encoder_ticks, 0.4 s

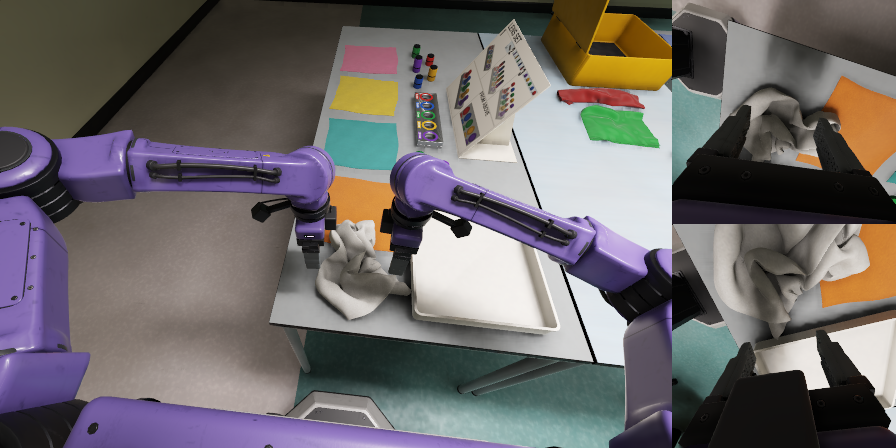R joints 73 36 102 109 -62 -119 26, 448 -90 147, 0 0 -100, 100 -10 0, 78. L joints 103 34 70 109 -58 -89 14, 445 85 147, 0 0 -100, 100 8 0, 79. Torso joints 718. Base. Head 6 54. Camera 123 7 684, 58 6 -81, 10 -100 0
2878,2461,3209,3291,1338,698,2349,78,3219,2434,2846,3293,1392,1035,2203,79,718,0,0,2048,2113,2667

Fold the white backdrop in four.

2891,2430,3195,3245,1332,712,2405,78,3230,2462,2840,3327,1390,1034,2226,75,717,0,0,2048,2113,2668
